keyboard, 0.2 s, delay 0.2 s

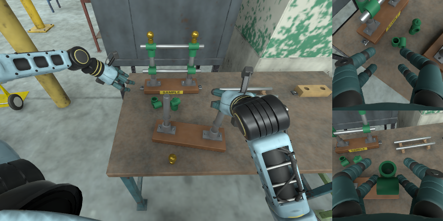R 196 341 353, 14 57 81, 99 -1 -17, 58, tips 19 -37 131, 19 37 131, -19 25 131, -19 -25 131. L -174 435 551, 55 74 39, 58 1 -82, 43, tips 18 30 131, 19 -30 132, -19 -30 131, -19 30 131. Base. Camera 609, 0 75 66, 100 0 0

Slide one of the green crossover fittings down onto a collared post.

-
